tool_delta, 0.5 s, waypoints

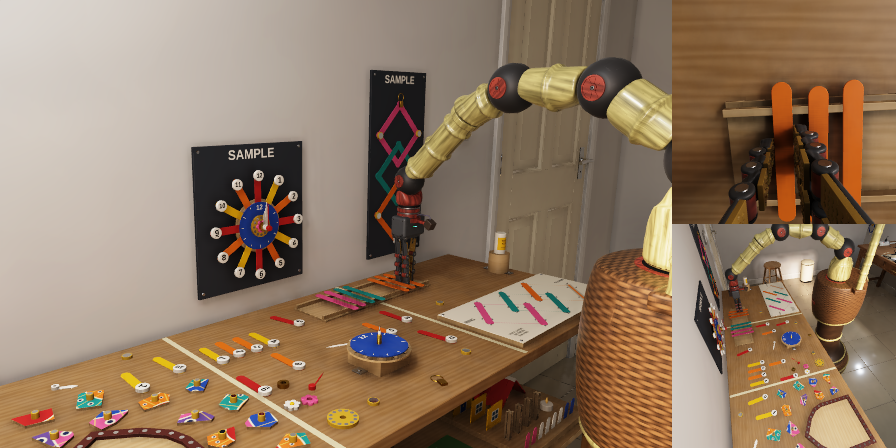R 208 496 1599, 0 100 0, -72 0 -69, 19. Base. Camera 527, 0 21 98, 100 -1 0

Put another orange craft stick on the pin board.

R513491480500500502497 B500500500
